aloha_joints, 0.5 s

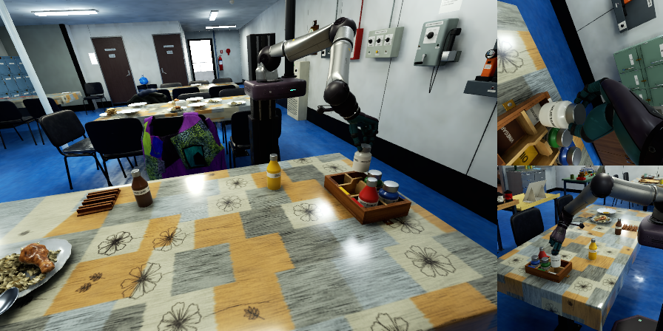R joints -43 76 -55 85 -73 -82 15, 577 204 931, 34 14 -93, -36 93 0, 35, tips 15 19 124, 24 69 125, 6 69 125, -10 43 56, -22 42 51. Torso joints 821. Base. Camera 1243 -358 1256, -88 16 -44, 21 98 -6
[-0.746, 1.331, -0.952, 1.489, -1.266, -1.432, 0.267, 0.36, 0.015, 0.019, 0.124, 0.024, 0.069, 0.125, 0.006, 0.069, 0.125, -0.010, 0.043, 0.056, -0.022, 0.042, 0.051, 0.821, 0.000, 0.000, 0.000]

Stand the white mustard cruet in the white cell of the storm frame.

[-0.712, 1.423, -0.892, 1.433, -1.213, -1.385, 0.223, 0.21, 0.016, 0.048, 0.116, 0.022, 0.055, 0.121, 0.005, 0.055, 0.120, -0.010, 0.043, 0.056, -0.021, 0.042, 0.051, 0.821, 0.000, 0.000, 0.000]
